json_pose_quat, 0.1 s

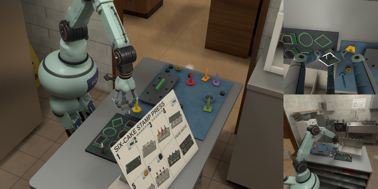R 388 -332 115, -1 -2 -100, 56 83 -2, 35, tips 0 -27 146, 18 11 144, -25 14 146. Base. Camera 859 -1611 1211, -23 76 -61, 95 30 2
{"arm": {"position": [0.388, -0.332, 0.115], "rotation": [0.003, -0.295, -0.955, 0.012], "gripper": 0.035, "thumb": [0.000, -0.027, 0.146], "index": [0.018, 0.011, 0.144], "middle": [-0.025, 0.014, 0.146]}, "base": [0.000, 0.000, 0.000]}

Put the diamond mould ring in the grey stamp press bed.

{"arm": {"position": [0.367, -0.357, 0.092], "rotation": [0.005, -0.298, -0.954, 0.016], "gripper": 0.021, "thumb": [0.000, -0.019, 0.143], "index": [0.017, 0.009, 0.143], "middle": [-0.016, 0.003, 0.142]}}
